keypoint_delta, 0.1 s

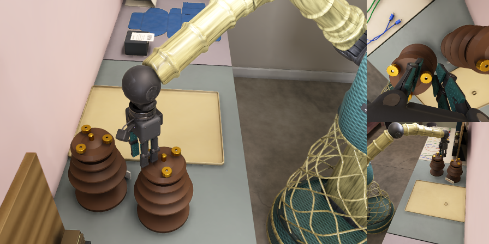R -72 699 611, 0 100 0, -60 0 80, 33. Base. Camera 1765, 3 69 73, 100 -5 0

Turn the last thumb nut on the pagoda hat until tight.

R506500496516501520483501478 B500500500
